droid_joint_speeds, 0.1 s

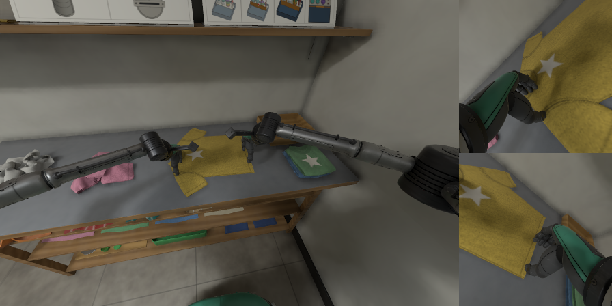R joints 80 48 -81 102 45 -67 61, 585 -160 863, 1 0 -100, 100 -1 1, 55, tips 15 12 124, 21 82 125, 4 82 125, -12 83 122, -28 84 110. L joints 80 39 -88 93 41 -62 64, 599 121 816, 0 1 -100, -100 2 0, 55, tips 15 -12 125, 20 -82 126, 4 -82 125, -12 -83 122, -28 -85 109. Torso joints 226. Base. Head -9 34. Camera 150 -14 1282, 73 -12 -68, -15 -99 2

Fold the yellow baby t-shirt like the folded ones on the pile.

[-0.16, -0.09, -0.04, -0.16, -0.16, 0.16, 0.04, 0.43, 0.000, 0.000, 0.000, 0.000, 0.000, 0.000, 0.000, 0.000, 0.000, 0.000, 0.000, 0.000, 0.000, 0.000, 0.000, 0.00, 0.00, 0.00, 0.00, 0.00, 0.00, 0.00, 0.41, 0.000, 0.000, 0.000, 0.000, 0.000, 0.000, 0.000, 0.000, 0.000, 0.000, 0.000, 0.000, 0.000, 0.000, 0.000, 0.000, 0.000, 0.000, 0.00, 0.00, 0.00]
